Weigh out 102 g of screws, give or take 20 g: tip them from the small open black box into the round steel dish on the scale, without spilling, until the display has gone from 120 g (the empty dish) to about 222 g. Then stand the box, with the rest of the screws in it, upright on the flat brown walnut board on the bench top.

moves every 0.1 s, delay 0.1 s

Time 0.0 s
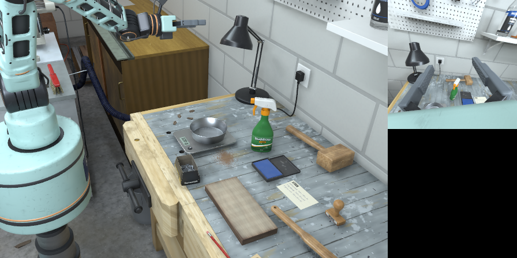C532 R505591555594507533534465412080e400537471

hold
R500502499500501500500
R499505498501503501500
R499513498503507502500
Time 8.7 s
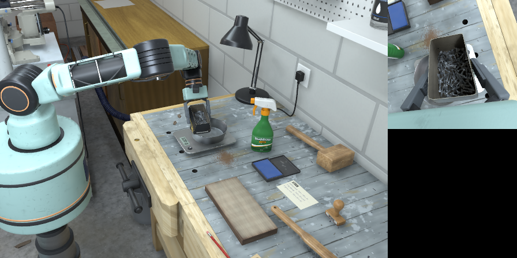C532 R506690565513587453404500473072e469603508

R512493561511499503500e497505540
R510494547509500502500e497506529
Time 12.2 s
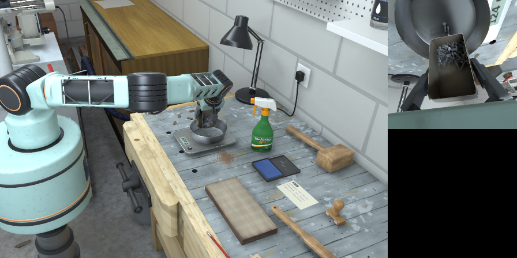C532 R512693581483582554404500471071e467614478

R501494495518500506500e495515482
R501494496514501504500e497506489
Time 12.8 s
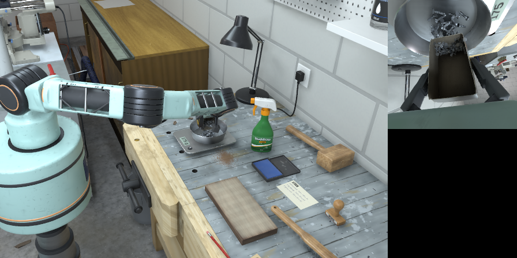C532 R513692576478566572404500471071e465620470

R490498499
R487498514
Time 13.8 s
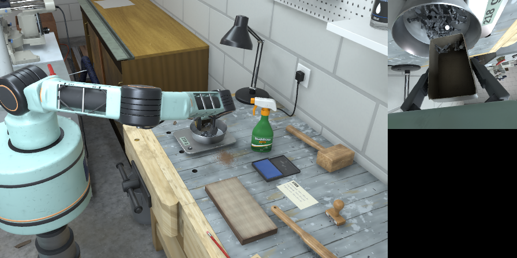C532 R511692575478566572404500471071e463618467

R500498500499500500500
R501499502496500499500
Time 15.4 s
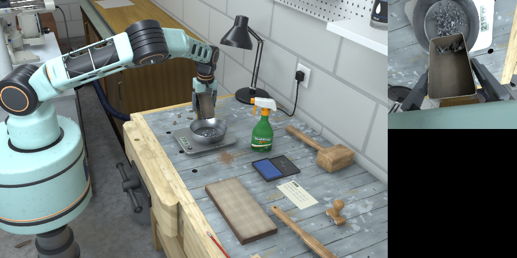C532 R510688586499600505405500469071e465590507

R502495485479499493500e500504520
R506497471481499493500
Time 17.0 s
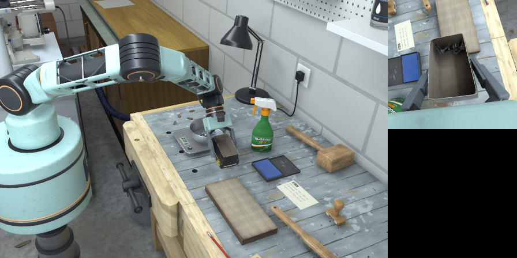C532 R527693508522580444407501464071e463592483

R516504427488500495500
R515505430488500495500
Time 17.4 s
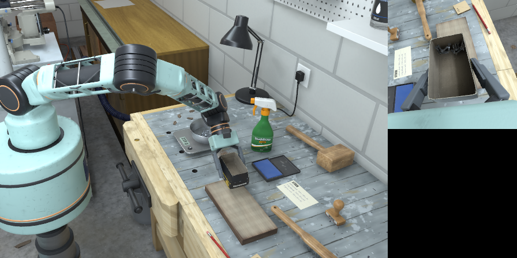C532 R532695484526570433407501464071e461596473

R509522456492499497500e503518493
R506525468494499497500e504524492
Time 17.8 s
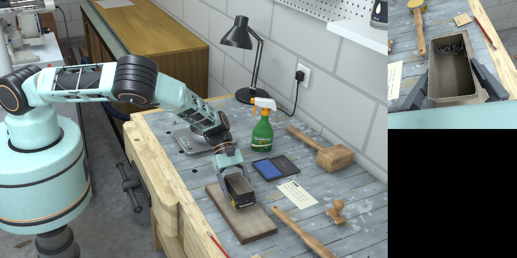C532 R535702470529562428407500462071e461602469

R501515494498500499500e502519495
R500508499
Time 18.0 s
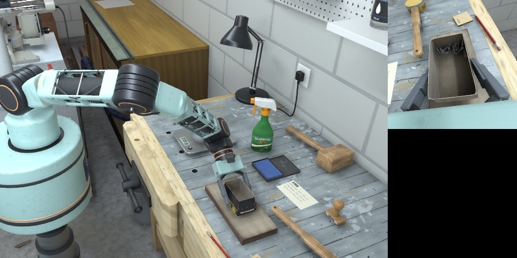C532 R535706467530561427407500462071e461607467

hold
R499500501
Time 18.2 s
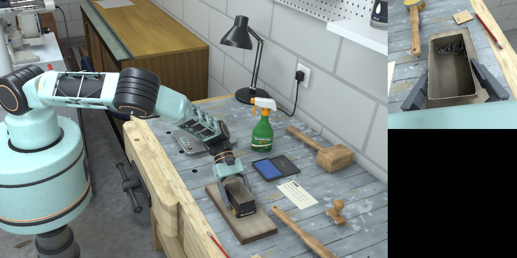C532 R535708467530561426407500462071e462609467

hold
hold
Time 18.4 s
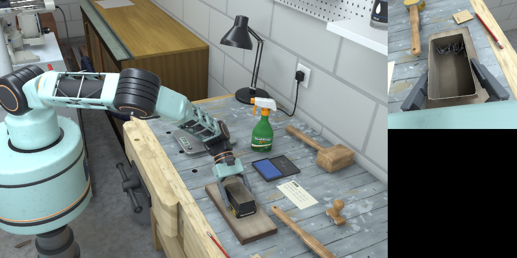C532 R535708467530561426407500462071e462609467

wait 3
R499498501
hold
hold
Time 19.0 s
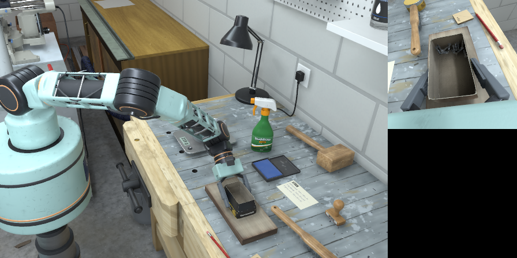C532 R535708467530561426407500462071e462609467

R500499500500500500510
hold
hold
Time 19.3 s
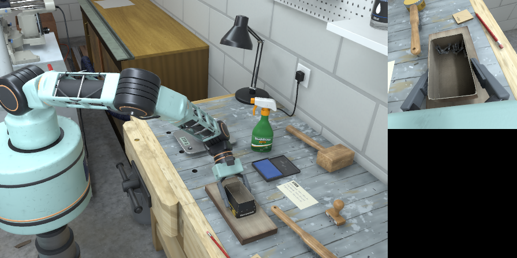C532 R535708468530561426407500462071e462609467

hold
hold
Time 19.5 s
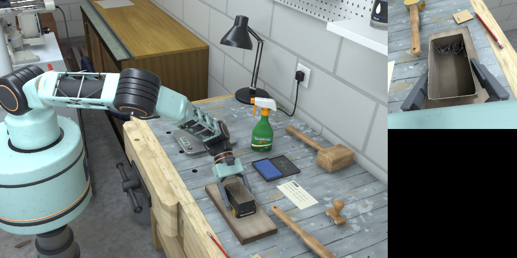C532 R535708468530560426407500462073e462610467

hold
R498499502
R497497504
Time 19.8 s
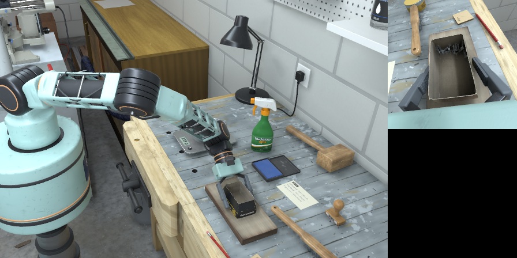C532 R535708468530560426407500462080e462609467

R496493509
R494488514
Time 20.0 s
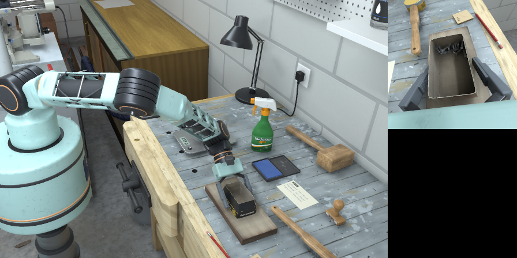C532 R535708468530560426407500462080e462609467

R491483521
R489478526
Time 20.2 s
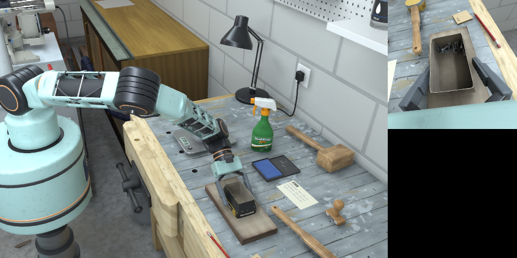C532 R534706470530560426407500462080e462608468

R487474529e499478511
R486471530
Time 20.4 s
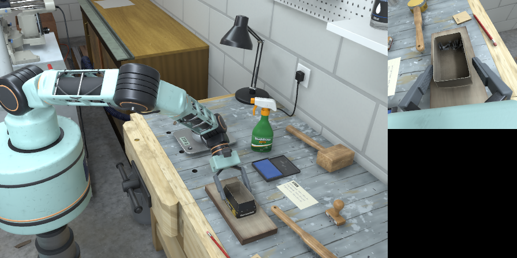C532 R533703474530560426407500462080e462606469

R487468530
R487467529
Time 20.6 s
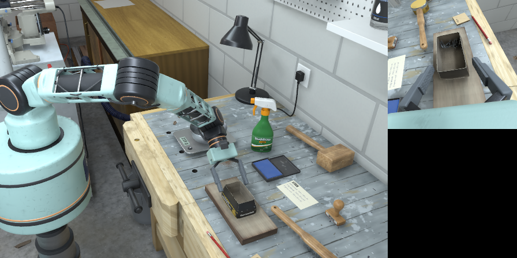C532 R531698479530560426407500462080e462602471

R489471524
R492477518
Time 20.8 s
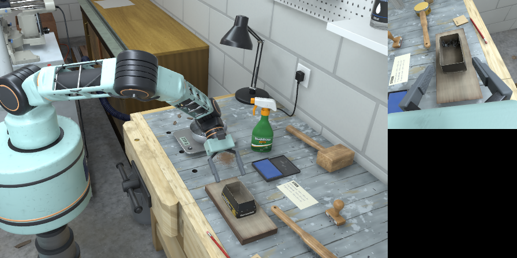C532 R528693484530560426407500462080e461598472

R495486511
hold
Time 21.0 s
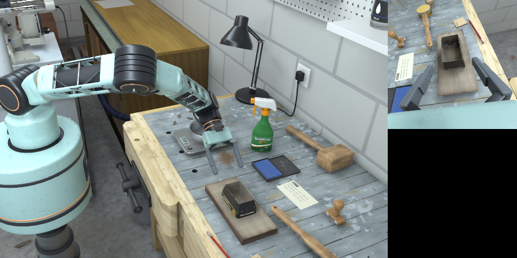C532 R527689488530560426407500462080e461596474

R499497502
hold
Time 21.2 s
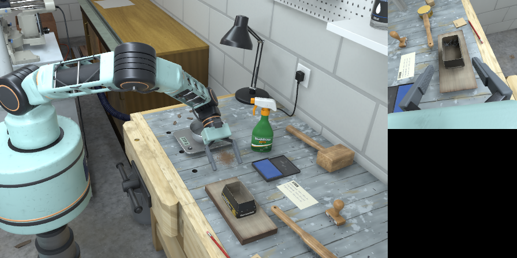C532 R526687489530561426407500462080e461595474

hold
hold
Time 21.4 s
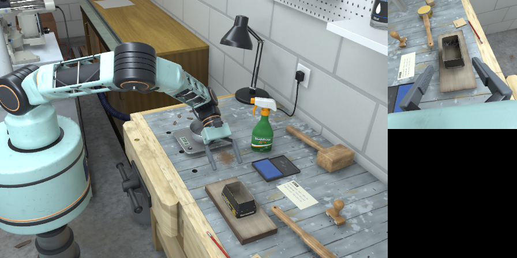C532 R526687489530561426407500462080e461595474

hold
hold
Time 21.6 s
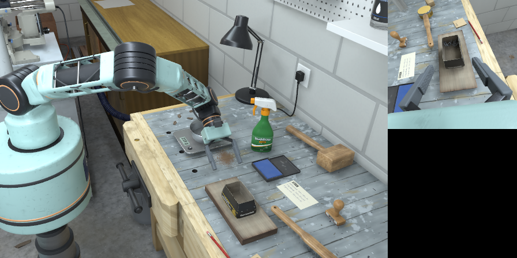C532 R526687489530561426407500462080e461595474

hold
hold
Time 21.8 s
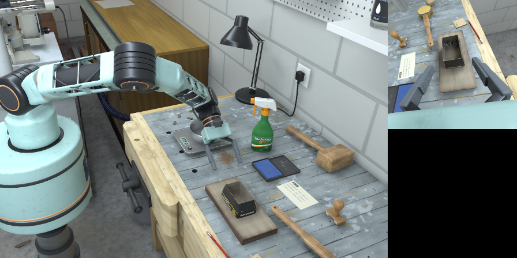C532 R526687489530560426407500462080e461595474

hold
hold
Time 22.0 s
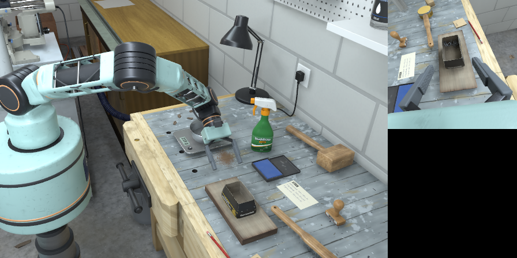C532 R526687489530560426407500462080e461595474

done
